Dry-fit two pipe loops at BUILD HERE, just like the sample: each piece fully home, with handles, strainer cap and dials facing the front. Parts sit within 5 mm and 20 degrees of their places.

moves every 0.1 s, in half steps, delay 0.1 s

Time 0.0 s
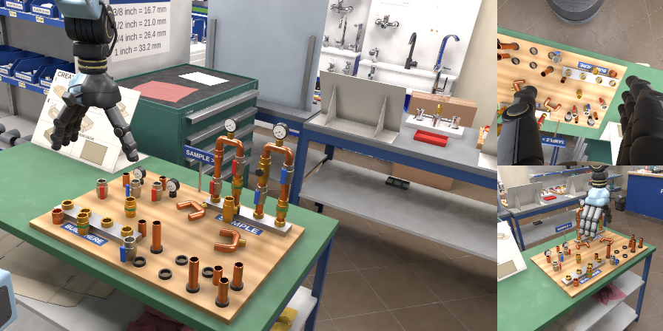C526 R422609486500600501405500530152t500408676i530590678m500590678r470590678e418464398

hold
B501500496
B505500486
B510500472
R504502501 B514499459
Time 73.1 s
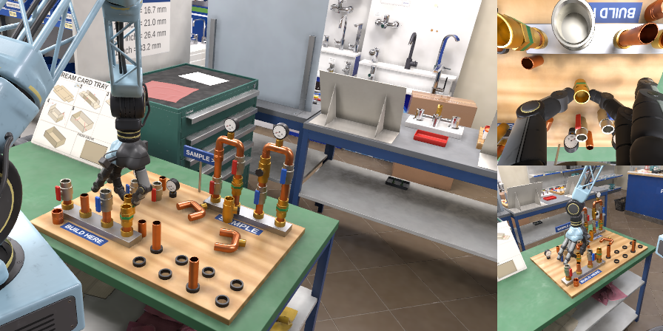C526 R430658518499600500415499553022t500479675i530607671m500524677r470609668e439493452

R441426475500508500500t500516494i500501499m500475490r500492505
R430426468500520500500t500519492i500504497m500471488r500492505
R428434469500540500500t500522490i500506496m500467485r500492504
R433446473498554501500t500524489m500463483r500495502
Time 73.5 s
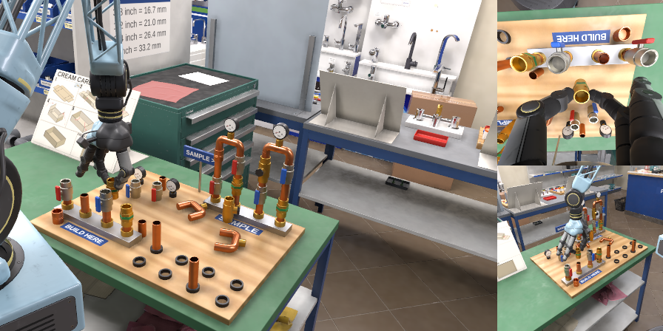C526 R417643513499600501421499561022t500478675i530601674m500524677r470600674e428480442

R440462477498552501500t500527488m500460480
R450478480498540499500r500498501
R467498484500522500500
R485514494500508500500t500526488
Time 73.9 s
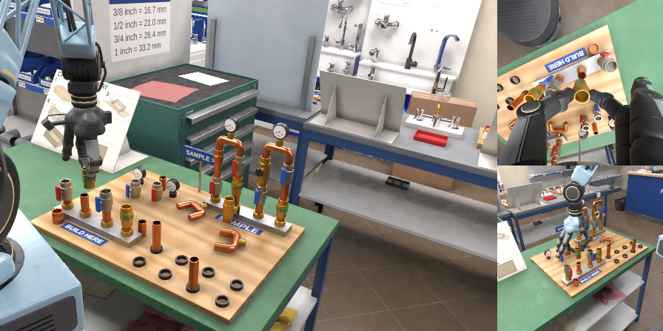C526 R405636507499600501446499584022t500479675i530602674m500524677r470596676e419476437

R497514497
R498506499
hold
hold
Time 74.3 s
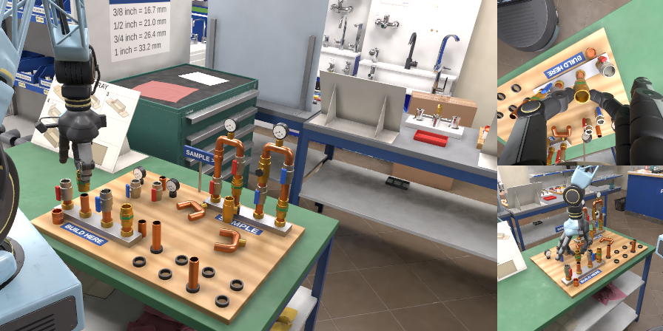C526 R404638507499600500448499585022t500479675i530602674m500524677r470595676e418477438

R502500501499500502500
R502502499501500502500
R502506499503500503500
R502510499505500504500
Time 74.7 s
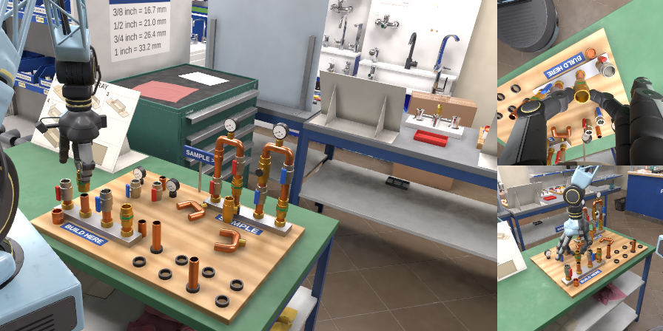C526 R404639507498600501448498585022t500479675i530602674m500524677r470595676e419477438

R503512497503500505500
R502510499
R502510499502500501500
R500508500
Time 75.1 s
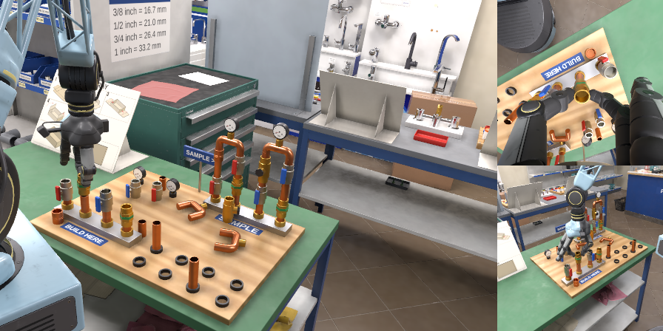C526 R404641507496600503448495585022t500479675i530602674m500524677r470595676e421478440

R500508500
R502508501
R501510498
R498510499
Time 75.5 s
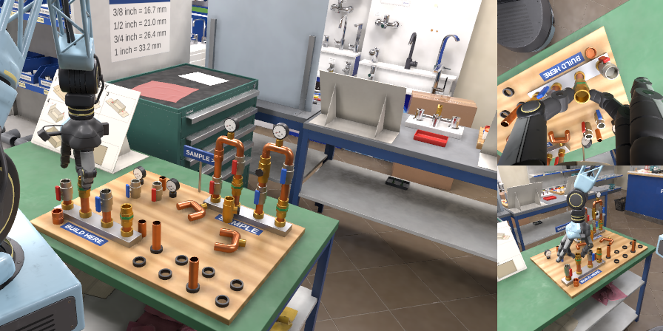C526 R404644507496600503448495585022t500479675i530602674m500524677r470595676e421479441

R500510500
R500508500
R500506500
R500504500
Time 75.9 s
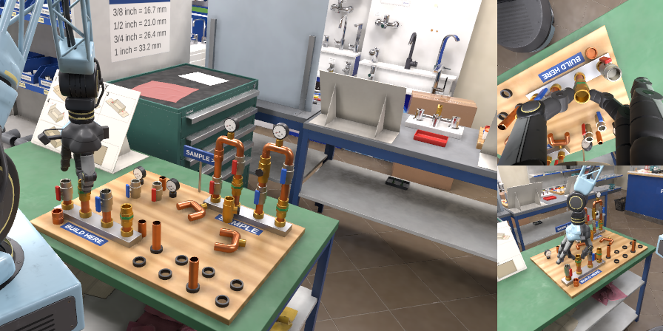C526 R404646507496600503448495585022t500479675i530602674m500524677r470595676e421480442

R500504500
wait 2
Rt500513495i500503498m500478492
Rt500499500i500501500m500499500
Rm500501500
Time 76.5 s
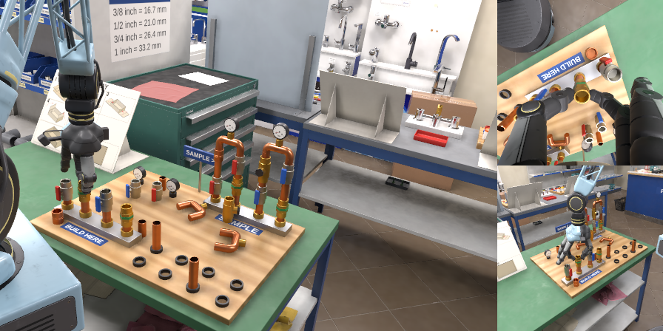C526 R404646507496600503448495585022t500479675i530602674m500525677r470595676e421480442

hold
Rt500499500
Rm500500499r500502499
Rt500493500i500505497m500504500r500507497
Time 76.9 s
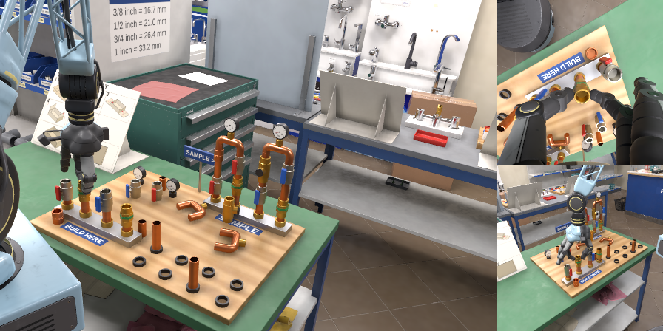C526 R404646507496600503448495585027t500477675i530603673m500527678r470595676e421480443

Rt500490500i500513491m500506500r500517491
Rt500490501i500516489r500520488
Rt500495501i500513490m500502501r500519487
R501492498t500497501i500508493m500501501r500513489
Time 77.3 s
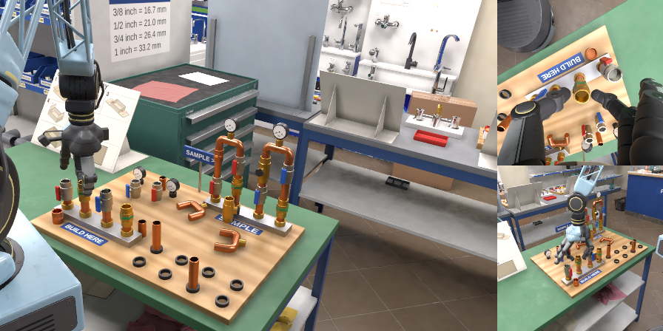C526 R404647507496600503448495585041t500468675i530616664m500532677r470612667e421480443

R502476499i500505496r500509493
R515464500t500501500i500507494m500497500r500505495
R535456502500502500500t500503499m500495499r500505496
R566464502498508499500t500502500m500498500
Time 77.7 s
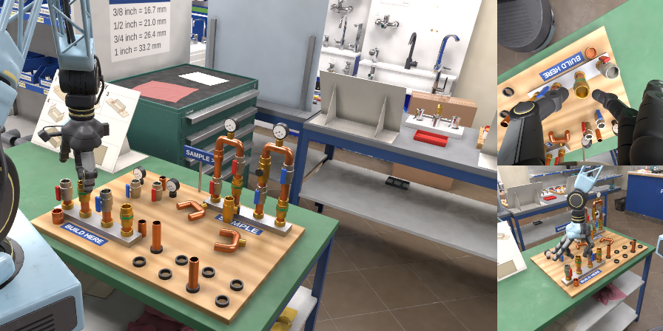C526 R406641507496600504448495585041t500467676i530621660m500531678r470620661e423477438

R599478503498518499500t500503499m500496499
R619500496496524499500t500500501i500501499m500501500r500502498
R624520489496526499500e543512508
R608542477497524497500t500499500
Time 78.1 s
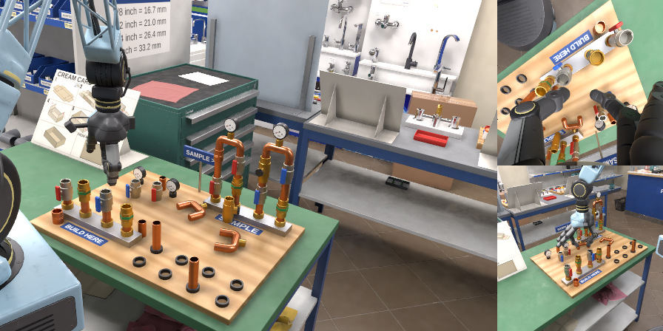C526 R428638507497600502460497592036t500469676i530624658m500529678r470624657e433477437

R586560466497524497500
R558568458499520498500
R530566459499512498500
R508554465499506498500i500502498
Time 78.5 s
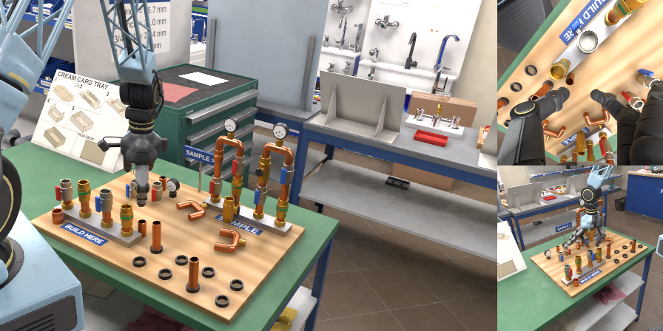C526 R445651500498600501475499597038t500468676i530623658m500530678r470625657e439483442

R498540479501502498500
R497526487
hold
hold
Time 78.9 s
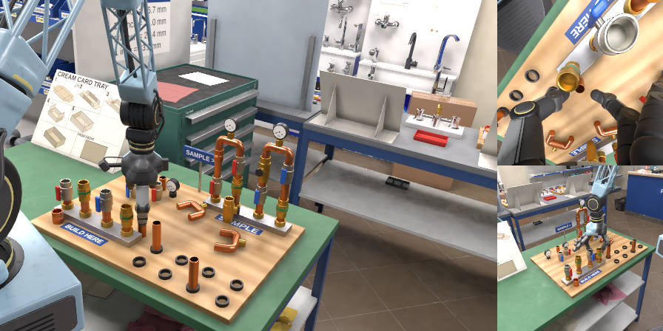C526 R445659496499600500477499597038t500468676i530623659m500530678r470625657e439485445

hold
hold
R500514500t500503500i500502498m500497500
R502528501m500496499r500499501
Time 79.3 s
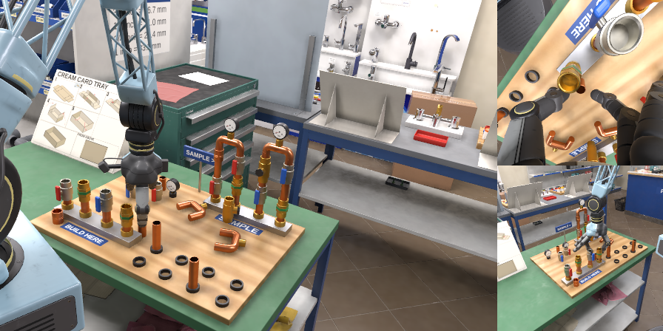C526 R445660496499600501477499597038t500468676i530623659m500529678r470625657e439486446

R502532501t500511497i500499501m500484495r500495504
R500528500t500501500i500502498m500499500r500500499
R499520498t500505499i500502498m500494499r500499500
R501512498t500510497i500498501m500487496r500495504
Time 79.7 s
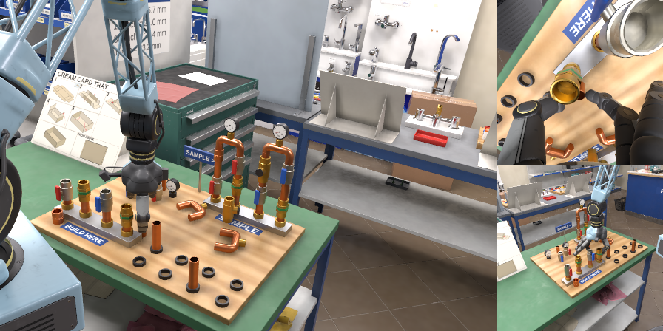C526 R445666496499600500477499597025t500474675i530622660m500522676r470623658e439490450

R501506498t500500501i500503497m500501502r500502499
R501502498t500497501
Rt500507498i500505496m500489496r500501500
Rt500520493i500499500m500469486r500493506
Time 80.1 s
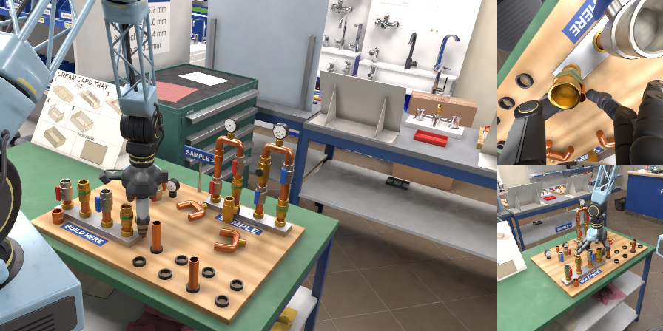C526 R445667496499600501477499597021t500476675i530620661m500520677r470624658e440491450

Rt500527488i500495504m500461478
R499496502i500492506m500464481r500492506
R500480508t500526489i500492506r500492506
R499460516t500525489i500492506m500464481r500492506
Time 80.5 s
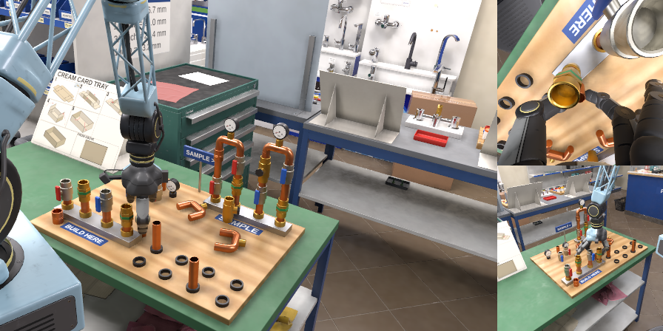C526 R445665496499600500477499597015t500479674i530614666m500517676r470614666e439490450

R494434527i500492505m500463480r500492505
R486414535i500493505r500493505
R466398532
R447392518i500496502r500495503
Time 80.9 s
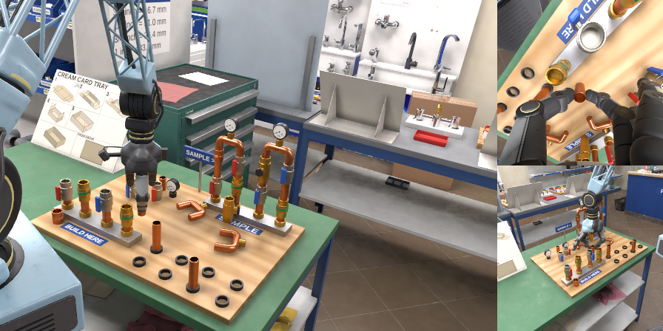C526 R442648503499600501477499597015t500479674i530606672m500517676r470607671e435480441

R433402502i500502499r500501499
R429422486
R432448477i500499500r500500499
R439472474i500499500r500497502
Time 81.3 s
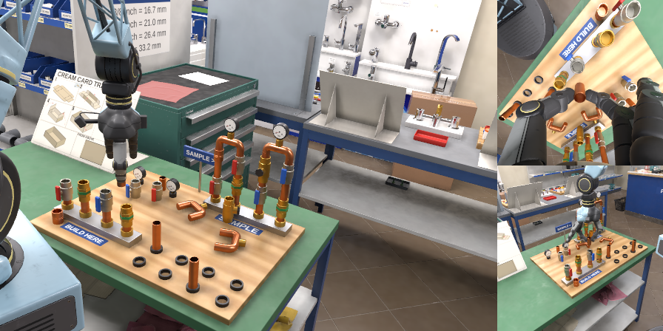C526 R427630501500600501477499597015t500479674i530607671m500517676r470606671e426470429

R460500480r500495503
R482518491i500497502r500495503
R495516496i500495503r500498501
hold
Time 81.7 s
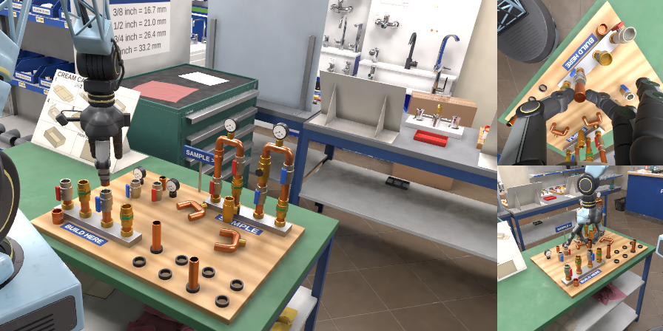C526 R421632498499600500477499597015t500479674i530603673m500517676r470601674e423469428

R501498498i500498501r500499500
hold
R502502501
R500504500499500502500i500499500r500497501
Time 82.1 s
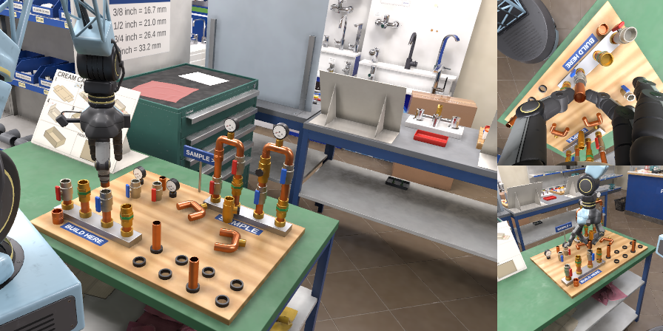C526 R421632498499600500477499597015t500479674i530600674m500517676r470600674e423470428

R499508502497500503500
R501510504496500505500i500499500r500496501
R501510504i500497501r500497501
R502510501499500502500
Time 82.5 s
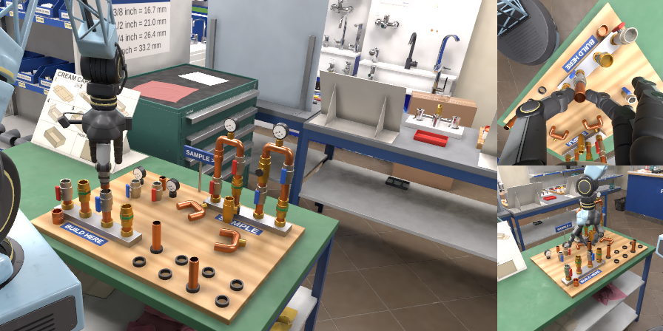C526 R421634498497600499477501597015t500479674i530598675m500517676r470595676e426471431

R501510498i500496501
R500510500
R500508500
R500508500
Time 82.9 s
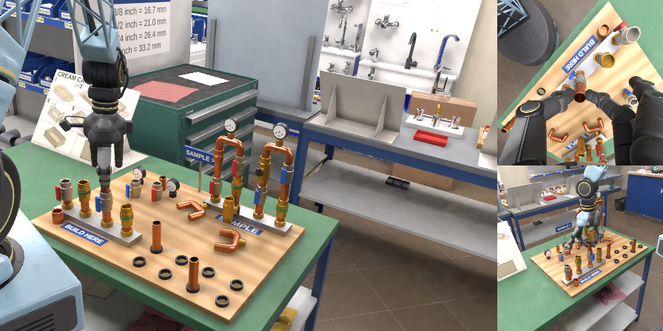C526 R421636498496600498476501597015t500479674i530594676m500517676r470595676e426472432

R501510498
R501512498
R500510500
R500510500
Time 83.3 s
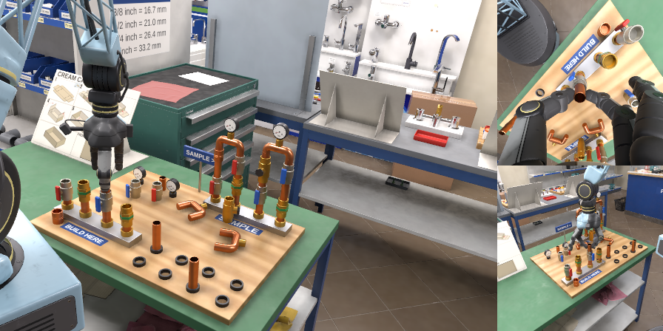C526 R421639498496600498476501597015t500479674i530594676m500517676r470595676e426474434

R502508501
R502506501
R500502500
hold
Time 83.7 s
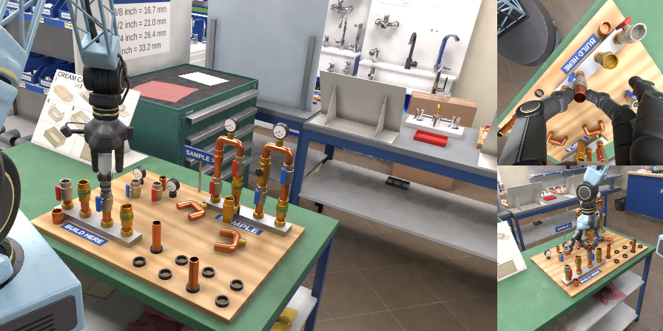C526 R421640498496600499476501597015t500479674i530594676m500517676r470595676e426474435

R500502500
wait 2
Rt500519492m500471486
Rt500506498m500489497
Rt500499500m500500501
Rm500501500
hold
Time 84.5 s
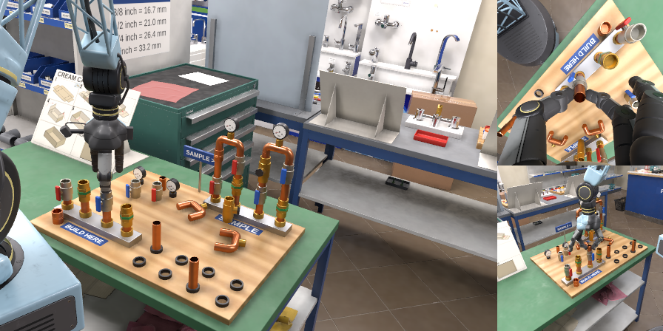C526 R421640498496600499476500597018t500478674i530594676m500519677r470595676e426474435

Rt500499500m500500499
Rt500497500i500502499m500502500r500502499
Rt500497500m500503500
Rt500497500
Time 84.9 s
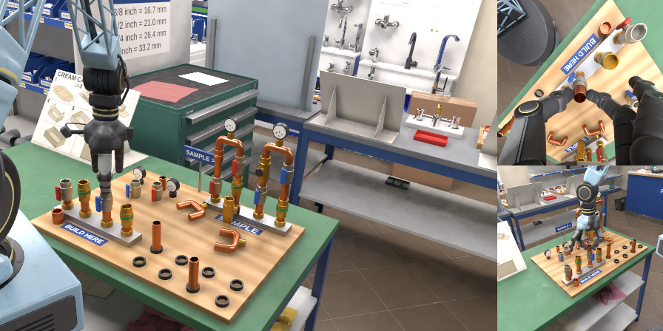C526 R421640498496600499476501597022t500476674i530595676m500521677r470595676e426474435

Rt500499500i500505498r500505498
R501498498t500498501i500514493m500503501r500516491
R501484498t500495501i500517491m500506501r500520488
R505468497500502500500i500516490m500506501r500519488
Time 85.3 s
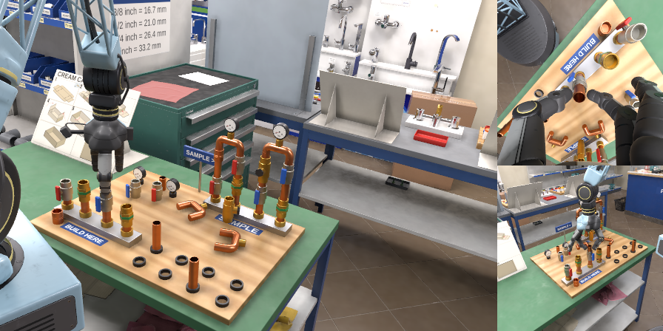C526 R421640498496600498476501597027t500474675i530604671m500524677r470605671e426474434

R527464487500508500500t500496501i500515489r500514490
R556474472500520500500i500512491r500509493
R582496461501542498500
R593518450501560498500t500499500i500504497r500503497
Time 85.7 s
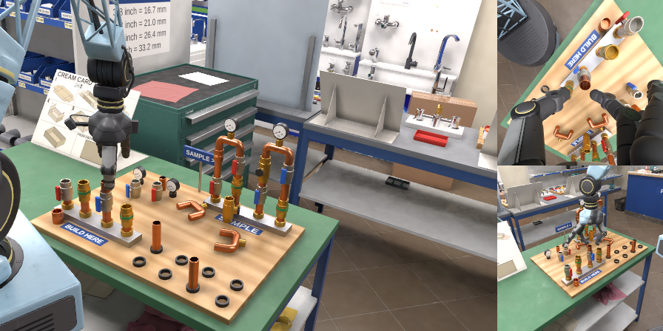C526 R430633495497600500487500599036t500469676i530623659m500528678r470622659e429470428

R598532449501570498500i500501499
R593538451499568496500
R578542458499554496500m500501500
R561542467499536498500i500502498
